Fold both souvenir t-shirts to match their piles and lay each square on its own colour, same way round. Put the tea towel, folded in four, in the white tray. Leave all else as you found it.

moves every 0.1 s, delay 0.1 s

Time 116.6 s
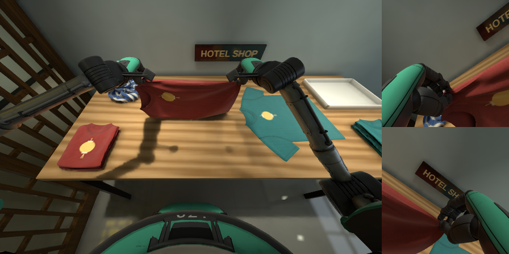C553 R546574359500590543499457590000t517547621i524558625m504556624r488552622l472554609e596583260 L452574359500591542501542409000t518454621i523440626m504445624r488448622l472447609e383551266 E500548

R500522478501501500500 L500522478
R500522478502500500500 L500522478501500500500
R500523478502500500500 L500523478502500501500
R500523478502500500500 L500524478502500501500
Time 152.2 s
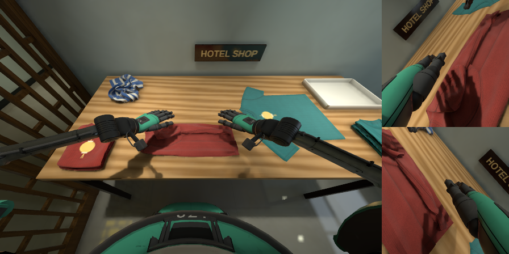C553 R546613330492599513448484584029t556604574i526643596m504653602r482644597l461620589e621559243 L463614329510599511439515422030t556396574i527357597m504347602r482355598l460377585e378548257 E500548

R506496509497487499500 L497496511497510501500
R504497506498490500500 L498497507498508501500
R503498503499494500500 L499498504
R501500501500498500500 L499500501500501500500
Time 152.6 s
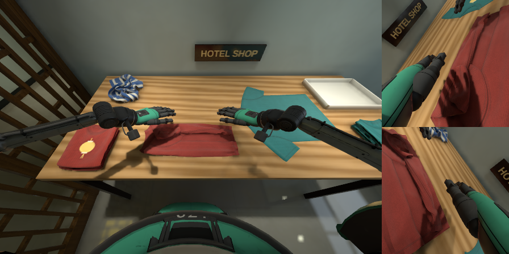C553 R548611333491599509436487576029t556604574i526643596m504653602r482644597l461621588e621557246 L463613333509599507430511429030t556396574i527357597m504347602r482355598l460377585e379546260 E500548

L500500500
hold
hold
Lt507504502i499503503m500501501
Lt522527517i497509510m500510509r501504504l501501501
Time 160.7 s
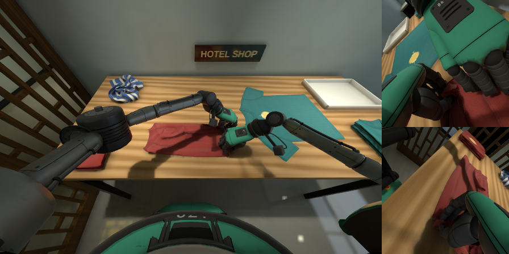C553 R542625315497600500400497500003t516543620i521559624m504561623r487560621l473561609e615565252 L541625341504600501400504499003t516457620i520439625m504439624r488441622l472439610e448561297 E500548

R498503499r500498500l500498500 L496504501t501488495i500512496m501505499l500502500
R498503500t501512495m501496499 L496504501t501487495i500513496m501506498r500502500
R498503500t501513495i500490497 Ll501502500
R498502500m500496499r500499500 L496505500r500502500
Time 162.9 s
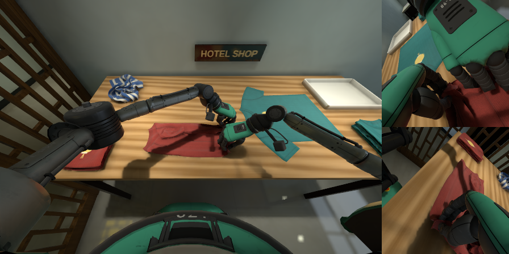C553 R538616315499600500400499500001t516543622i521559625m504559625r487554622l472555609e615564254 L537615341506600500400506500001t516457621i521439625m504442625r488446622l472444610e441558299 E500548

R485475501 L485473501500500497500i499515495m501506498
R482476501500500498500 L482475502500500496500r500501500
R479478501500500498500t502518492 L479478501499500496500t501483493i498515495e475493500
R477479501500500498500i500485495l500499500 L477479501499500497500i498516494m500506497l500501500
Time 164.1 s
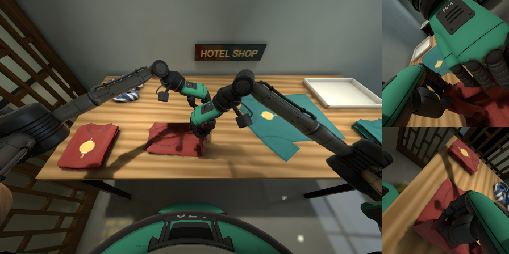C553 R507595316510599499401510500001t516542622i521558626m503558626r488552622l472553609e594569278 L507593343525597500403525499000t516457622i520440626m504443625r488448622l472446610e409556290 E500548

R469500501501500497500 L469500502500501494500
R469503501501500497500 L469503502499500494500
R470507501500500497500 L470507501499500495500
R471509501500500497500 L471509502500500495500
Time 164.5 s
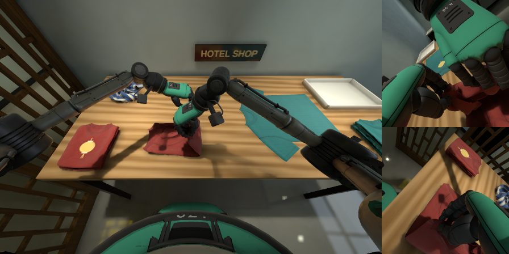C553 R495596317515599499401515500001t516542623i521558626m503557626r488551622l472553609e583570285 L494594343533595500405533500000t516457622i520440626m504443625r488448622l472446610e401558284 E500548

R472510501501500497500 L471511502500500495500
R472511500501500497500 L471512501500500495500
R472512500500500498500 L472513501500500495500
R473514500500500498500 L473514501500500495500e491503489
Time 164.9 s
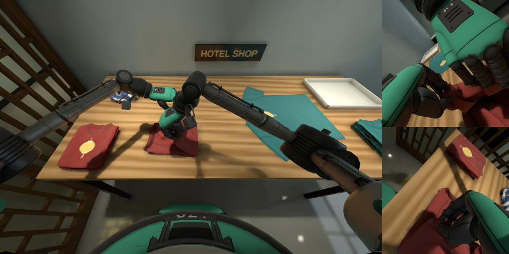C553 R483601317520598499402520499001t516542623i521558626m503557626r488551622l472553609e571570289 L482599344540592500408540500000t516457622i520440626m504443625r488448622l472446610e397561277 E500548

R475516501500500498500 L474516501499500496500
R476518500500500498500 L476518501499500497500
R477520500501500498500 L478520501500500497500
R478521500 L478521501500500497500
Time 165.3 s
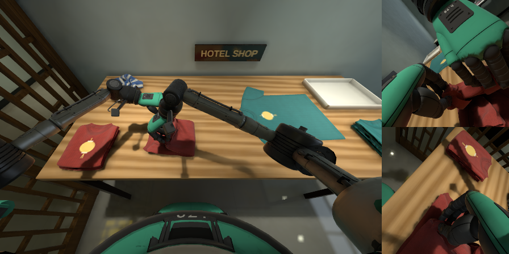C553 R472609318524597499403524500001t516542623i521558626m503557626r488551622l472553609e561571291 L472607344545589500411545500000t516457622i520440626m504443625r488448622l472446610e395563273 E500548

R480522500500500499500 L479522500500500497500
R481522500500500498500 L481522501500500497500
R485518500 L485519501500500498500
R490513500 L490514500500500499500
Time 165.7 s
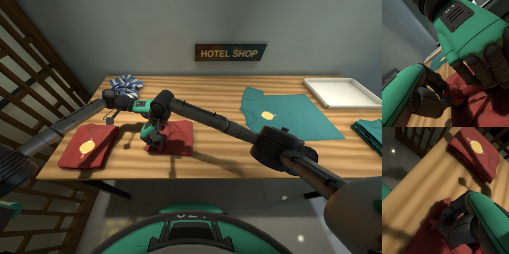C553 R465618318526596499404526499000t516542623i521558626m503557626r488551622l472553609e552573290 L464615345549587500413549500000t516456622i520440626m504443625r488448622l472446610e396567272 E500548

R495507500 L495507500
hold
L500500500500500500500
hold
hold
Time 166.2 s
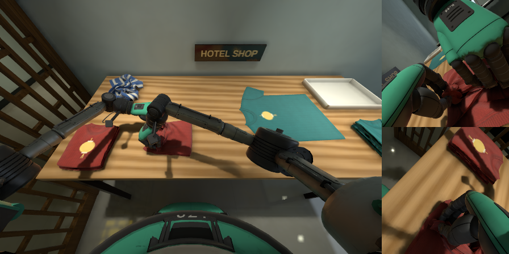C553 R463620318526597499403526499000t516542623i521558626m503557626r488551622l472553609e551573290 L463617345549587500413549500000t516456622i520440626m504443625r488448622l472446610e396567272 E500548

Rt501513494i500489495m501495497r500502500l500502500 Lt501489495i500513496m500504498r500498500l500498500
Rt500502499i500495498m501498499r500505500l500506500 L499499499t500501500i501506498m500500499r500494500l500494500
R499500500t499490502i500504500m501505500r500511500l500511500 L499499499500500499500t499511502i501498499m500495500r500489500l500491500
Rt499492502i500501500m500502500r500507500l501506500 L498499500t499510502i500500499m500497500r500493500l500494500
R499499500t499486502i500508500m500508500r500509500l500507500 Lt499514502i500493500m500493501r500492500l501493500
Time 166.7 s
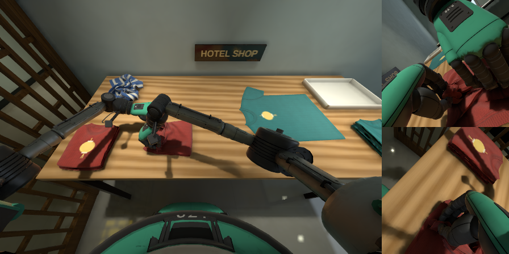C553 R463620318526597499403526499007t516537623i521559626m504560625r488559622l472561609e551573290 L462617345550587500413550500008t515463623i521440625m504440625r488440622l472439610e396567271 E500548

R499499500501500500500t500495501i500502500m500502500r500502500l500502500 L499500500t500506501i500497501m500497501r500497500l500496500
Rt500493500i500506500m500506500r500506500l500507500 Lt500506500i500494500m500494500r500494500l500493500
R498499499t500500499i500501500m500501500r500501500l500503500 L498500499501499500500t500501500i500498500m500498500r500498500l500497500
R495500499t500496500i500505500m500504500r500505500l500506500 L494500500t500503500i500496500m500496500r500496500l500496500
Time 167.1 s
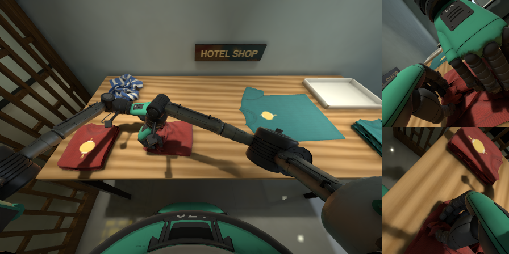C553 R463620318526597500403526500022t515528625i521565626m504565626r488565622l472567609e551573290 L462617345550587500413550500023t515472624i521435625m504435625r488434622l472432610e396567271 E500548

R490500500 L489500500
R484500500 L483500500
R479500499t500499500e482489505 L479500500
R478497498e483484508 L477498500499500501500
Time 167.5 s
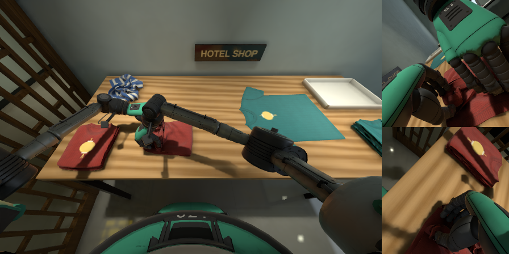C553 R457620318526597500403526500028t515525625i521568626m504568626r488569622l472571609e545571290 L456617345550587501413550499028t515474624i521432625m504432625r488431622l472430610e394567270 E500548

R480493498500500501500e487484508 L478495501500500503500
R488487497500502504500e499486509 L486489502500501506500
R498481496500503506500e512488509 L495484502500502508500
R507479495500505506500e521494507 L501481502500503509500
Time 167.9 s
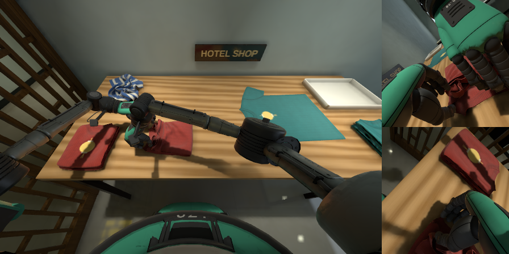C553 R451616317523597500403523501028t515525625i521568626m504568626r488569622l472571609e544565294 L449614345545589500411545500028t515474624i521432625m504432625r488431622l472430610e392563270 E500548

R512480494500507506500 L503481502500503509500e496485507
R514481495500508505500 L503483503500503508500
R516482495500507505500 L502483503500503506500
R518485494500507504500 L503486502500503506500
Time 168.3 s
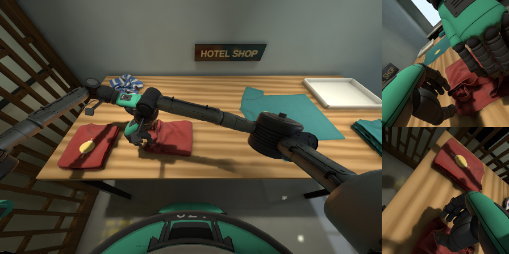C553 R455608315515599499402515511028t515525625i521568626m504568626r488569622l472571609e554565295 L449607347534594499406534504028t515474624i521432625m504432625r488431622l472430610e391558273 E500548

R518486495501506504500 L503486502500502506500
R515488496501505503500 L502489501500502504500
R512492497500504501500 L502492501500502502500
R506496499
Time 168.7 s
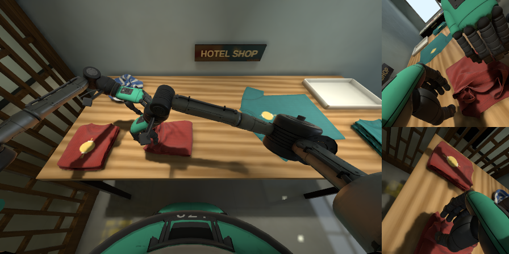C553 R462602313509600499402509519028t515525625i521568626m504568626r488569622l472571609e563566294 L449602347527596498404527507028t515474624i521432625m504432625r488431622l472430610e391555275 E500548

L500499500500500501500
hold
hold
hold
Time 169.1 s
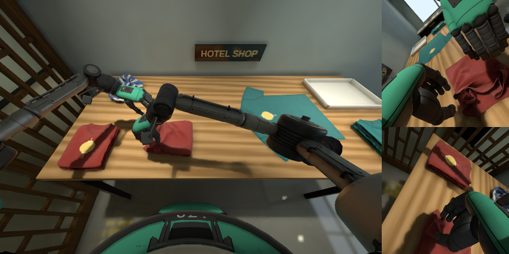C553 R463602312509600498403509520028t515525625i521568626m504568626r488569622l472571609e563566294 L450602347526597498404526508028t515474624i521432625m504432625r488431622l472430610e391555275 E500548

B498504495
R500500500500500501500 B496510485
R499500499 B493517474
B491524464
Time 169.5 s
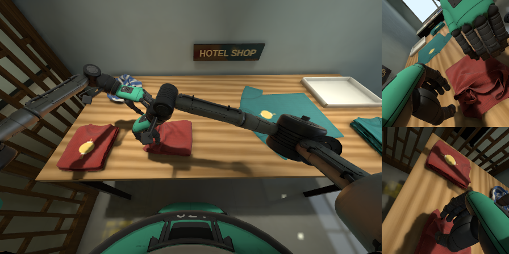C553 R462602313508600498402508520028t515525625i521568626m504568626r488569622l472571609e563566292 L450602347526597498404526508028t515474624i521432625m504432625r488431622l472430610e390555275 E500548

B488531455
B486536448
B485540441
B485544436
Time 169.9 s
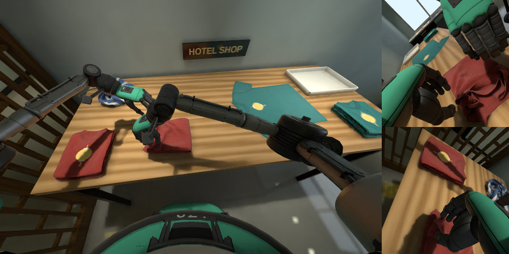C553 R463602312508600498402508520028t515525625i521568626m504568626r488569622l472571609e563566291 L450602347526597498404526508028t515474624i521432625m504432625r488431622l472430610e390555277 E500548

B484546433
B483547432
B483547432
B484545435
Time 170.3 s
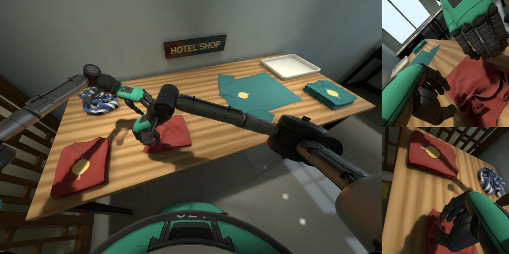C553 R463602312508600498402509520028t515525625i521568626m504568626r488569622l472571609e563566291 L450602347526597498404526508028t515474624i521432625m504432625r488431622l472430610e390555277 E500548

B485541439
B486537445
B488532453
B490526462
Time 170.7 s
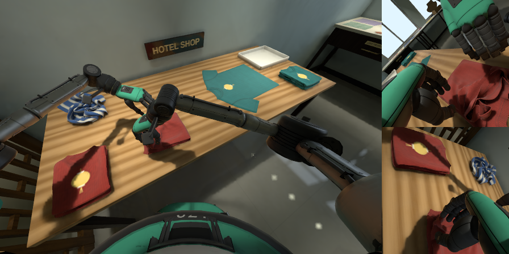C553 R463602312508600498402509520028t515525625i521568626m504568626r488569622l472571609e564566292 L450602347526597498404526508028t515474624i521432625m504432625r488431622l472430610e391555276 E500548

B492519472
B495512483
hold
hold
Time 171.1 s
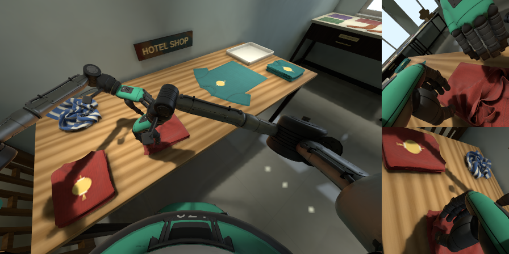C553 R463602313509600499402509520028t515525625i521568626m504568626r488569622l472571609e564566294 L450602347526597498404526508028t515474624i521432625m504432625r488431622l472430610e392555275 E500548

Rt500501500i500498500m500499500r500499500l500499500 Lt500498500i500501500m500501500r500501500l500501500
R502500502500497501500t500506500i500494500m500494500r500495500l500495500 L502499500500497501500t500494500i500505500m500505500r500506500l500505500
R502499503501494502500t500502500i500499500m500499500r500494500l500494500 L502499499500495502500
R504500505501490504500t501509498i500496499m500497499 L503500498500491504500t500495500i500505500m500506500r500506500l500506500
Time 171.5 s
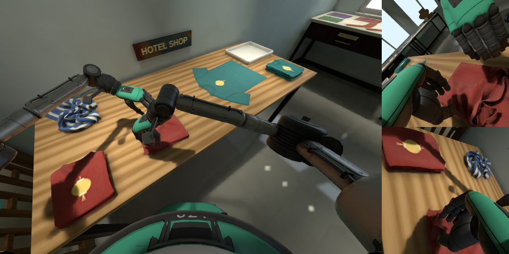C553 R463602313508600499402508517021t515528625i521565626m504565626r488566622l472568610e564566294 L450602347525597498403525505022t515471624i521434626m504434626r488434622l472432610e390555274 E500548

R507501507500487505500t500502500i500498500m500498500 L505500499500489506500t500496500i500505500m500505500r500505500l500505500
R508501509500486506500t500506498i500495499m500497499 L506500499500488506500t501495498i500503499m500502499
R507501509500485506500t501513496i500492498m500496499 L506500499500488506500t500499500i500502500m500502500
R507502509500485505500t500499501i500499500m500499500 L505500499499488506500t500495498i500503499m500502499
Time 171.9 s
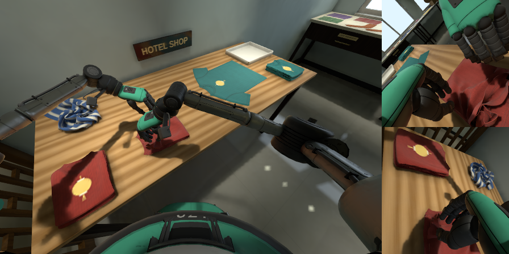C553 R465602316500600500400500499013t515534623i521561625m504562625r488563622l472565609e568567293 L452602347517599501402517490011t515465624i521440625m504440625r488440622l472438610e387553271 E500548

R506501509499485505500i500503501 L505500499499487505500t501488496i499507498m501504499
R506502509499486505500i500504501 L505501499499487505500t500501501i500501500m501500500
R506503508499486505500m500501500 L505501499499488505500t500499500i500501500m500501500
R507504508498485505500 L505501500499488506500t501494498i500504499m500502499
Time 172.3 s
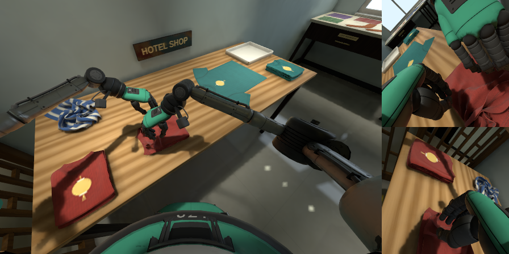C553 R468603320493600499403493477014t515532625i521562625m504562625r488563622l472565609e568567292 L454603347508600502405509471003t516461623i521443624m505442625r488440622l472438610e385551269 E500548

R507505509498485505500 L505502500498488506500t500504502i500498501m500499501
R507507510498485505500 L505503500497488505500t499506502m500498501
R506509509498485505500 L506505500497488505500
R506512509498486505500 L506507500498488505500
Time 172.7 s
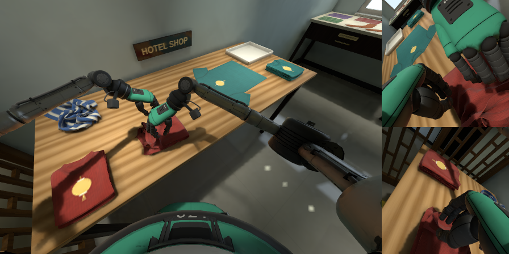C553 R471606324486599493411485457015t515532625i521562625m504562625r488563622l472565609e564568292 L455604347500600499411500454008t515464624i521442625m504441625r488440622l472438610e385550270 E500548

R506515509498487504500 L505510499498488505500
R504520506498491502500 L503515499498492503500e503501504
R501524503499496501500 L502521499499497502500e503503503
R500526500 L500525500500499501500
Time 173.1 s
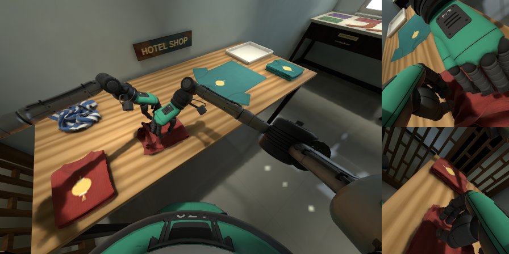C553 R472613326483598488420479444015t515532625i521562625m504562625r488563622l472565609e558569292 L457609346494600496418493443010t515465624i521441626m504441625r488440622l472438610e387551272 E500548

R500523500 L500526500
R500518499 L500521500
R500513500 L500515499
R500507500 L500508500
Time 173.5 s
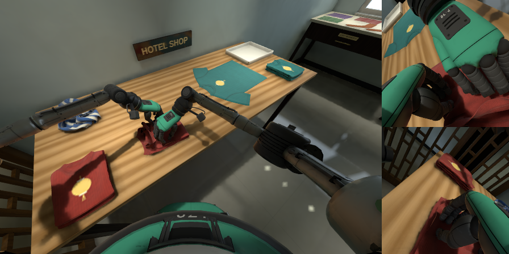C553 R472622326483598488420479444015t515532625i521562625m504562625r488563622l472565609e556571291 L457619346494600496419493442010t515465624i521441626m504441625r488440622l472438610e388554272 E500548

L500503500
Rt500498500
hold
hold
R499502499t499495500i500503500m500502500r500503500l500502500 L497500498
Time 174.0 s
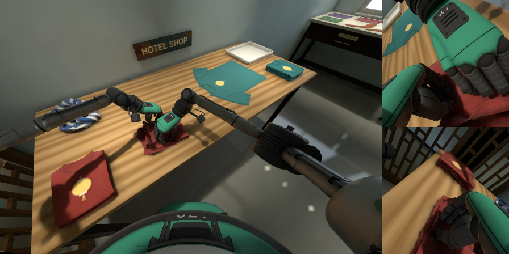C553 R472623327483598488420479444015t515532624i521562625m504562625r488563622l472565609e556571291 L457620347494600496419493442010t515465624i521441626m504441625r488440622l472438610e388555272 E500548

R498502498501500499500t499494500m500503500l500503500 L495500496i500499500
R497502497502500498500t499492500i500505500m500505500r500505500l500505500 L494500496
R497501497502500497500t499493500i500503500m500503500r500503500l500503500 L494501496
R498502498501500497500t499491500i500505500m500505500r500504500l500504500 L493501496
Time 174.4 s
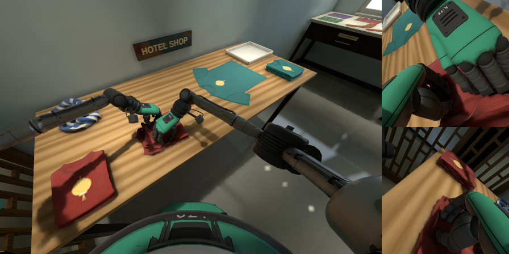C553 R471623326485598490420482443025t515527624i521567625m504567625r488567622l472569609e556571291 L455620345494600496419493442010t515465624i521440626m504441625r488440622l472438610e387554270 E500548

R498502498501500498500t500491500r500503500l500503500 L493501496
R497501498501500498500t500489500i500505500m500505500r500505500l500505500 L494500495
R497501498501500498500t500489501m500505500r500504500 L494501495i501501500
R498501498501500499500t500488501i500505500m500507500r500505500l500505500 L494501496
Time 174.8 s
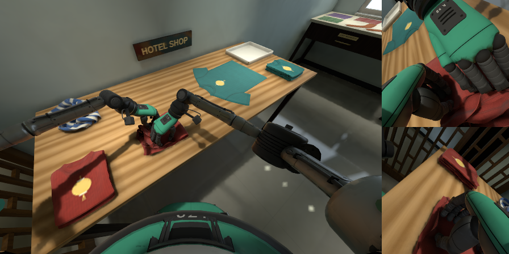C553 R470623325489599492419486443036t515520623i521572625m504572625r488572622l472574610e555571292 L452621343494600496419493442010t515465624i521440626m504440625r488440622l472438610e385553267 E500548

R498501499501500499500t500489501i500504500r500504500l500504500 L494501496
R499502499501500499500t500488501i500505501m500504501r500505500l501505500 L494500496i500501499
R498502499501500499500t501489500i500504500m500503500r500504500l501504500e500497502 L493500496t500501500
R498502498501500499500t501489500i500504500m500504500r500504500l500504500 L494501496
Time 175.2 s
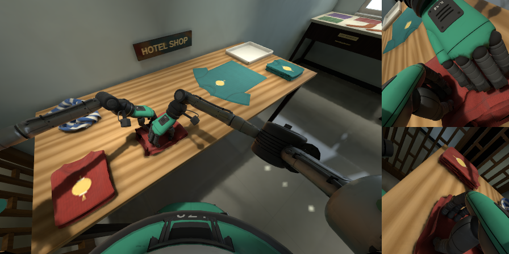C553 R469623324490599493419488442049t515513624i521577626m504577625r488578622l473580610e555570292 L449621341494600496419493442009t515465624i522441625m504440625r488440622l472438610e383552265 E500548

R499502498t501490500i500503500m500503500r500503500 L494501496i499500500
R499502498500500499500t501489500i500505500m500504500r500504500l500504500 L494501496
R499502499t501490500i500505500m500504500r500504500l500504500 L494501496i499499501
R498502499500500499500t501490500i500505500m500505500r500505500l500505500 L494501496
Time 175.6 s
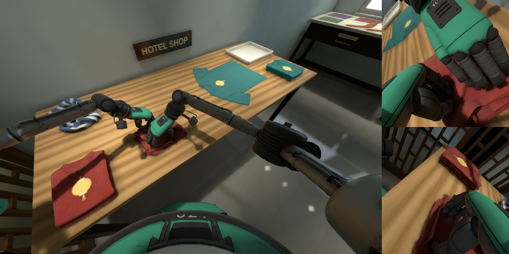C553 R468623324491599494419490442061t515506624i521582625m504582625r487582622l472585610e554570292 L447621339494600496419493442010t515466624i521441625m504440625r488440622l472438610e382551263 E500548

R498502498501501499500t501491500i500505500m500504500r500505500l500504500 L494500496
R499502498t501492499i500504500m500504500r500505500l500504499 L494500496
R499502499500500499500t501492499i500505500m500505500r500505500l500503499 L494500496
R499502499t501493499i500504500r500504500l500503499 L494501496i501501500
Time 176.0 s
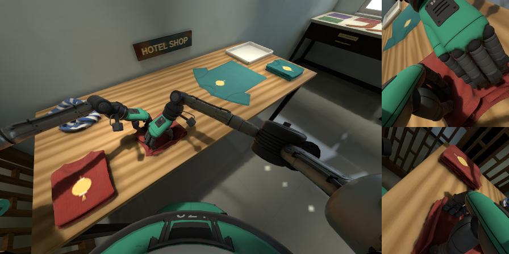C553 R467623323493600495419491442071t515501624i521587625m504587625r487588622l472589609e554569292 L444621338494600496419493442011t515466624i520440626m504440625r488440622l472438610e380550261 E500548

R499502498t501492499i500506500m500505500r500504500l500505498 L494501496
R499501498r500503500l500505498 L494501496
R499501499t501494500i500504500m500504500r500504500l500504498 L494500496i500501499
R499501499500500499500t501495500i500504500m500504500r500504500l500505498 L494500495
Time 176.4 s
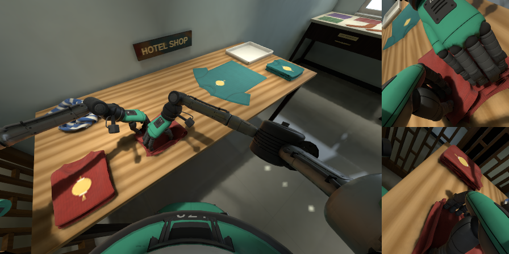C553 R466623322493600495419492442082t515495623i521593626m504592625r487593622l473592608e553570292 L442622336494600496419493442010t515466624i521441626m504440625r488440622l472438610e379549259 E500548

R499501498t501495500m500504500r500504500l499505498 L494501496
R498501498t501495499i500505499m500504500r500504500l499506498 L494501496
R498501498500501500500t501495499i500505499m500504500r500504500l500504498 L494500496
R498501499t501495499i500506500m500504500r500504500l500504498 L494500496
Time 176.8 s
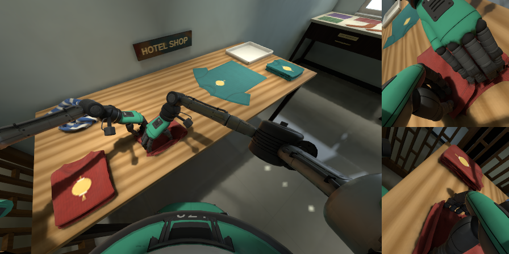C553 R465623321494600496419493442091t515491623i521598625m504597625r487598622l472598606e552569292 L439622334494600496419493442010t515466624i521441625m504440625r488440622l472438610e378548256 E500548

R499501498 L494501496
R498501498500500500500t502496499i500503500m500504500r500504500l500503498 L494501495
R498501498i500501500l500502499 L494501495
R498500498t502496498i500503499m500505500r500505500l500503498 L494500496
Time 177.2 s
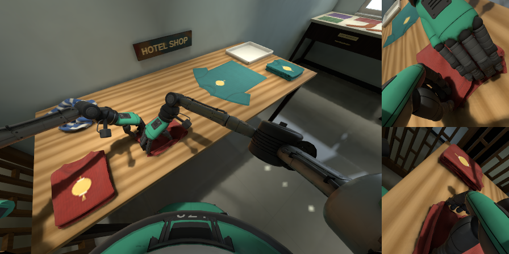C553 R464623321495600496419493442096t515487623i521603625m504602625r487603622l472602604e552570292 L437622332494600496419493442010t515466624i521441625m504440625r488440622l472438610e376547254 E500548

R498500498500500500500r500503500l500502499 L494500496i499500501
Rt501499499
Rt501501500
Rt503503501
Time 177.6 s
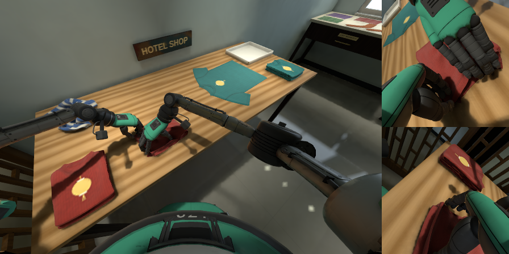C553 R463623320495600496419494442096t517486622i521603625m503605625r487606622l472603603e551570292 L435622331494600496419493442010t515466624i520441626m504440625r488440622l472438610e376546253 E500548

Rt503505501
Rt502506502
Rt501506502 Li501500499
R500497500t498514503i500497500m501495500r500496500l500496502 L500497500t500504500i501495499m500496500r500495500l500495500
R500490500500501500500t497518502i500491500m501490500r500490500l500492504 L499490499t500510500i501488499m500490500r500491500l500490500
R500481500501502499500t498516501i500491500m500488500r500489500l500490505 L498482499t500515501i500483500m500487500r500489500l500487500
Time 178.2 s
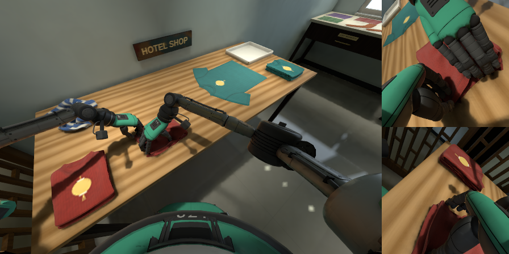C553 R463622320495600496419494442090t517496624i521600626m504603625r487603622l473599605e552569292 L435621331494600496419493442015t515468624i521438625m504438625r488438622l472436610e376545252 E500548

R500471499501505499500t499511500i500493499m500488500r500489500l500489503 L498474500t500517500i500483500m500486500r500487500l501485500
R501468499500509499500t500507500i500492499m500488500r500489500l500489502 L498471502499500499500t500513500m500487500r500489500l501487499
R504474500500514499500t500502500i500489500m500489500r500489500 L499476505499501499500r500490500
R506482500500517498500t500502500i500496500m500495500r500495500 L500484507500502498500
